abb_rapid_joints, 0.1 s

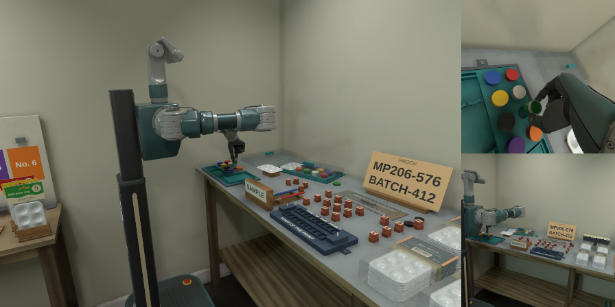R joints 91 17 -103 112 51 -60 68, 456 144 74, 0 0 -100, 77 64 0, 12, tips 15 28 125, 15 66 125, 7 44 66, -10 42 59, -21 40 53. Torso joints 635. Base. Camera -199 -1186 488, 42 87 -25, 90 -44 -4
MoveAbsJ [90.8,17.2,-102.6,112.0,51.0,-60.2,67.9], vmax, fine, tool0;
g_MoveTo 12.4;
Set_thumb [15.0,27.8,124.6];
Set_index [15.4,66.5,125.4];
Set_middle [6.8,43.9,66.4];
Set_ring [-9.7,41.5,58.8];
Set_little [-21.3,40.4,53.4];
Set_torso [635.2];
Set_base [0.0,0.0,0.0];

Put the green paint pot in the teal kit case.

MoveAbsJ [89.6,17.2,-103.2,111.5,49.5,-59.6,68.0], vmax, fine, tool0;
g_MoveTo 0.0;
Set_thumb [15.1,33.1,123.5];
Set_index [15.6,61.0,124.3];
Set_middle [6.8,43.9,66.9];
Set_ring [-9.9,40.9,59.4];
Set_little [-21.0,40.4,53.4];
Set_base [0.0,0.1,0.0];
